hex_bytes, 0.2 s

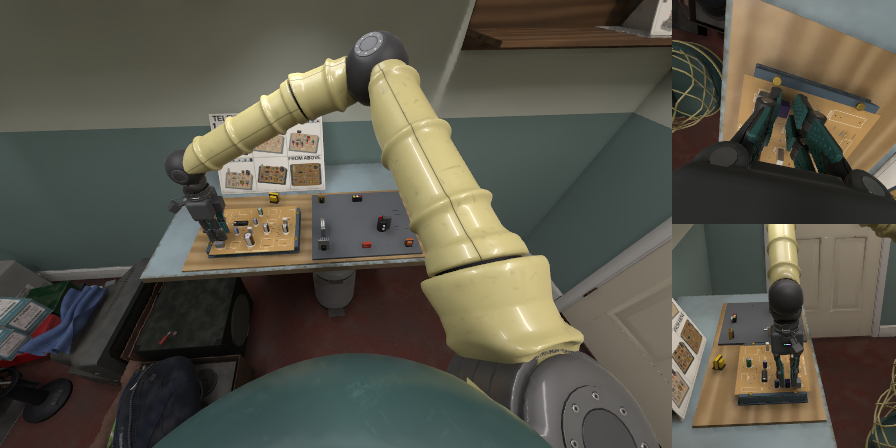R -364 557 506, 0 100 -1, -8 1 100, 17. Camera 628, 0 72 70, 100 0 0

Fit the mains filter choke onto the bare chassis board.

7FA806783800800800D88
